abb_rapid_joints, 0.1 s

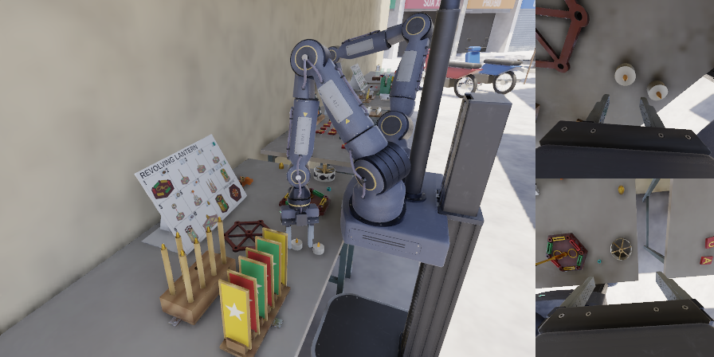R joints 11 -3 -1 105 -20 75 -7, 341 -351 1147, 0 0 -100, 0 -100 0, 110. L joints -32 49 -44 139 18 7 -80, 261 251 865, -10 16 -98, -87 -49 1, 54. Torso joints 584. Base. Camera 8 988 1460, 40 -81 -43, -90 -43 -2
T_ROB_R: MoveAbsJ [10.9,-3.3,-1.0,105.3,-20.5,74.6,-6.9], vmax, fine, tool0;
T_ROB_R: g_MoveTo 110.0;
T_ROB_L: MoveAbsJ [-31.6,48.7,-44.2,139.2,18.0,7.0,-79.9], vmax, fine, tool0;
T_ROB_L: g_MoveTo 54.2;
Set_torso [584.3];
Set_base [0.0,0.0,0.0];

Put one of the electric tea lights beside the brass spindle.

T_ROB_R: MoveAbsJ [10.9,-3.3,-1.0,105.3,-20.4,74.7,-7.0], vmax, fine, tool0;
T_ROB_L: MoveAbsJ [-45.0,58.1,-48.0,133.6,21.2,17.3,-72.0], vmax, fine, tool0;
Set_base [0.1,-0.1,0.0];
